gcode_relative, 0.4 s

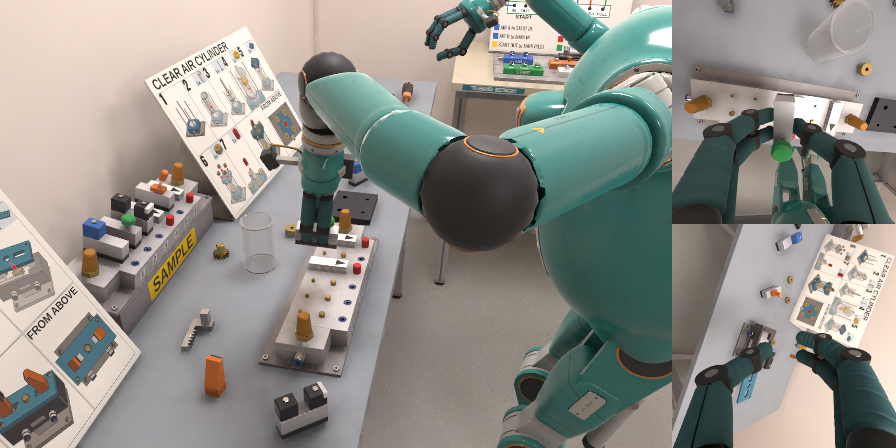R 455 -355 1074, 59 48 -65, 41 51 75, 26, tips 0 -22 145, 12 21 147, -12 21 147. L 405 337 981, 13 -8 -99, 35 -93 12, 14, tips 0 15 145, 12 -16 146, -12 -16 146. Base. Camera 60 968 1438, 38 -76 -53, -90 -45 0

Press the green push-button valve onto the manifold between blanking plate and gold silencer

T1 G91 G1 X0.0 Y0.0 Z0.0 A0.0 B0.0 C0.0 S25.7
T2 G91 G1 X-12.9 Y30.7 Z-40.1 A5.8 B6.3 C-4.9 S0.0
